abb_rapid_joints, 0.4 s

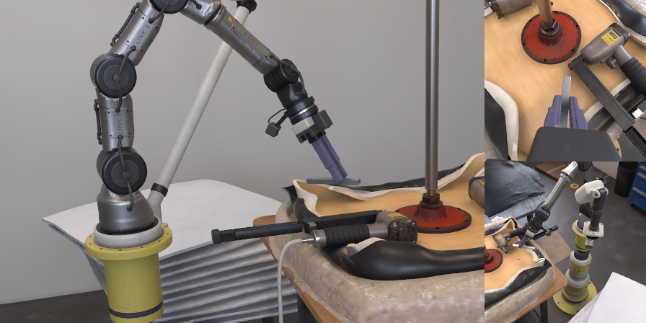R joints -52 1 29 104 -42 29 84, 334 294 119, 49 9 -87, 5 -100 -7, 11. Camera 943 -994 529, -53 81 -25, 84 54 -6
MoveAbsJ [-51.5,1.0,29.3,103.9,-42.2,29.4,84.1], vmax, fine, tool0;
g_MoveTo 10.9;

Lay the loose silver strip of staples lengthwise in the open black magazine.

MoveAbsJ [-45.2,-7.9,27.1,119.7,-38.6,18.3,60.6], vmax, fine, tool0;
g_MoveTo 7.2;
